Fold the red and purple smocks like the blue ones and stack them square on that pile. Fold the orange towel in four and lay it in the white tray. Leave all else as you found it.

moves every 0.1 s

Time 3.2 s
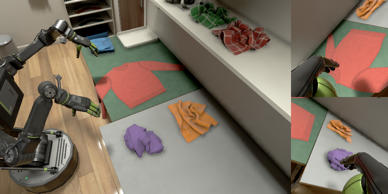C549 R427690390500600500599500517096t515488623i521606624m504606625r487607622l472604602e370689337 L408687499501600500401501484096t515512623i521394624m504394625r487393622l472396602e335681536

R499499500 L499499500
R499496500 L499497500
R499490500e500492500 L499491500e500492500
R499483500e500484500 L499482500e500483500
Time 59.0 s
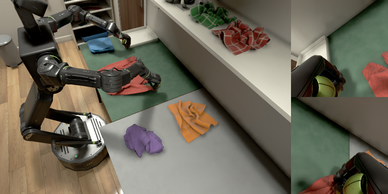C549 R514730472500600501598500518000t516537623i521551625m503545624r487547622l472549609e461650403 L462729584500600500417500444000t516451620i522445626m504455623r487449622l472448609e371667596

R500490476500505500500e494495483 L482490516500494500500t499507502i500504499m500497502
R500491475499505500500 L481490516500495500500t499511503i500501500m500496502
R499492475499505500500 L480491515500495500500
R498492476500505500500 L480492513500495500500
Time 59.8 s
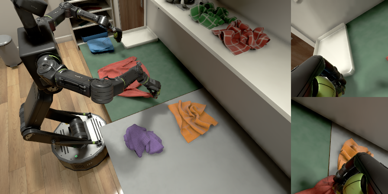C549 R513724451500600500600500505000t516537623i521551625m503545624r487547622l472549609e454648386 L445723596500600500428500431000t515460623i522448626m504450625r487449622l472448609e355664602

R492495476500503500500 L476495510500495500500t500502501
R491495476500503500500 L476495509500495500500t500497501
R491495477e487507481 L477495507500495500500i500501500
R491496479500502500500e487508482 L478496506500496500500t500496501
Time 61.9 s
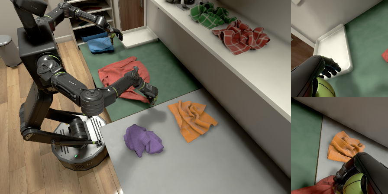C549 R508722438500600501600500500000t516537623i521551625m503545624r487547622l472549609e445651374 L444722591501600501425501434073t515498624i521409626m504410625r488409622l472409609e352664602

L517503484500506500500
L516505484500506500500
L516505484500506499500e518502495
L515505484500506499500e517501495
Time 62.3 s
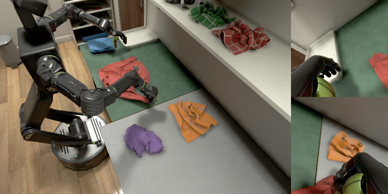C549 R508722438500600501600500500000t516537623i521551625m503546624r487547622l472549609e445651374 L452725584501600501419501441074t515498624i521409625m504409625r488408622l473409609e360665600

L515505485500505499500e516501495
L514506485500505499500e516505494
L514506485500505499500e515505494
L513507484500505500500
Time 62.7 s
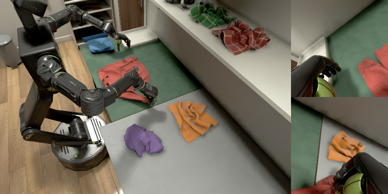C549 R508722438500600501600500500000t516537623i521551625m503546624r487547622l472549609e445651374 L458728577501600501415502448074t515498624i521409625m504409625r488408622l473409609e367667598

L513507484500505500500
L513508483500505500500
L513510482500504499500
L513513481500504499500
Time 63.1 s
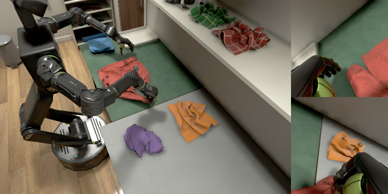C549 R508722438500600501600500500000t516537623i521551625m503546624r487547622l472549609e445651374 L465733569502600501411502454074t515498624i521409625m504409625r488408622l473409609e374670594

L511514484500504500500
L507516488500503500500
L504517493
L501517498500501499500
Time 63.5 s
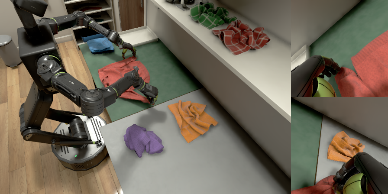C549 R508722438500600501600500500000t516537623i521551625m503546624r487547622l472549609e445651374 L468740565501600501410502457074t515498624i521409625m504409625r488408622l473409609e379674591

L499516499e502506497
L499512501
L499508500
L498504500
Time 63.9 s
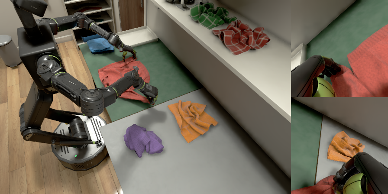C549 R508722438500600501600500500000t516537623i521551625m503546624r487547622l472549609e445651374 L468745565502600501409502458075t515498624i521409625m504409625r488408622l473409609e379676590

L498502500t500499500
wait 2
Lt500493500i500505500m500505500r500504500l500505501
Ll500505501
Li500505500m500505500r500504500
